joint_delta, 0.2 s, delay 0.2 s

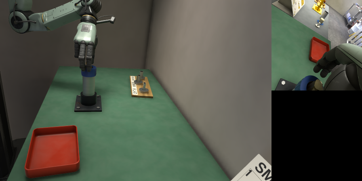R joints 29 -3 119 -38 -106 69, 348 -286 971, 0 0 -100, -38 -93 0, 77, tips 19 8 149, 30 104 150, 8 104 150, -13 48 80. Torso joints 783. Camera 208 -1134 1245, 36 84 -41, 93 -35 10

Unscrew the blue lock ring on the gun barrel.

R493523437487463615490t500507500i500493500m500493500r500500500
